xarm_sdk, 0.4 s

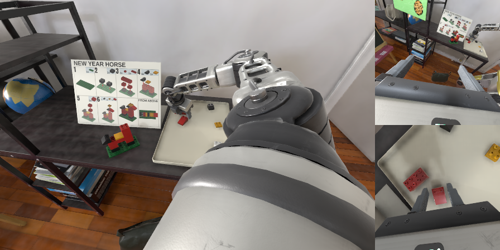R 377 -594 43, -4 -40 -91, -99 11 0, 46. L 318 401 276, 53 -78 -34, -82 -57 4, 110. Base. Head -62 43. Camera 79 -73 523, 35 -65 -68, -88 -48 0
right.set_servo_cartesian([377.2, -594.1, 43.2, -180.0, -23.9, -96.3])
right.set_gripper_position(353)
left.set_servo_cartesian([318.0, 401.4, 275.8, 173.6, -70.2, -49.0])
left.set_gripper_position(850)
base.move(0.0, 0.0, 0.0)
head.move(-61.5, 42.6)

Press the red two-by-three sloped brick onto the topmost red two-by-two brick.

right.set_servo_cartesian([378.7, -594.9, 21.6, -179.9, -23.9, -95.8])
left.set_servo_cartesian([318.3, 401.2, 275.7, 173.6, -70.2, -49.0])
base.move(0.2, 0.0, 0.0)
